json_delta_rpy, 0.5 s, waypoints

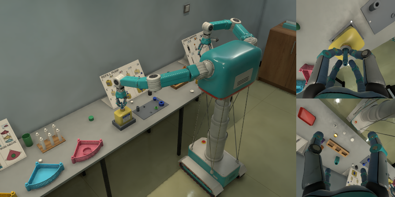R 360 -133 382, 0 1 -100, 0 100 1, 126, tips 0 -73 123, 72 0 123, 0 72 123, -72 0 123. L 400 690 194, 1 1 -100, 19 -98 -1, 27, tips 0 20 123, 20 0 123, 0 -21 123, -20 0 123. Base. Camera -982 1430 1396, 65 -47 -60, -60 -80 -3

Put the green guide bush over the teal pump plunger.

{"right": {"position": {"x": -0.3, "y": 0.2, "z": -0.1}, "rotation": {"roll": -0.6, "pitch": -0.1, "yaw": 0.0}, "thumb": {"thumb_x": 0.0, "thumb_y": 0.1, "thumb_z": 0.0}, "middle": {"middle_x": 0.0, "middle_y": -0.1, "middle_z": 0.0}, "ring": {"ring_x": 0.1, "ring_y": 0.0, "ring_z": 0.0}}, "left": {"position": {"x": -1.2, "y": -21.2, "z": 49.5}, "rotation": {"roll": 0.4, "pitch": 0.4, "yaw": 0.1}, "grip": 0.24, "thumb": {"thumb_x": 0.0, "thumb_y": 2.1, "thumb_z": 0.0}, "index": {"index_x": 2.1, "index_y": 0.0, "index_z": 0.0}, "middle": {"middle_x": 0.0, "middle_y": -0.2, "middle_z": 0.0}, "ring": {"ring_x": -0.7, "ring_y": 0.0, "ring_z": 0.0}}, "base": {"forward": -0.1, "left": 0.0, "turn_left": 0.0}}
